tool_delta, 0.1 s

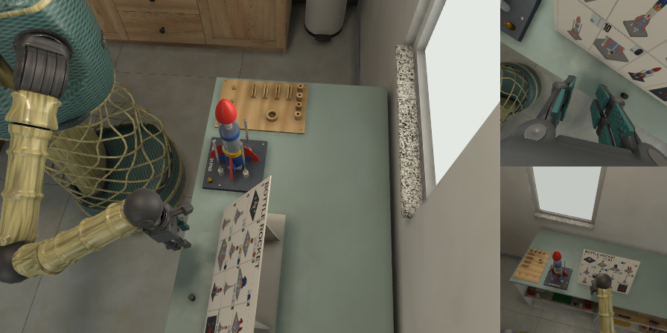R -259 1108 379, 15 99 3, 16 1 -99, 38. Base. Camera 1236, -5 88 47, 100 6 0

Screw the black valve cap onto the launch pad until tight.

R492552516500500490500 B500500500
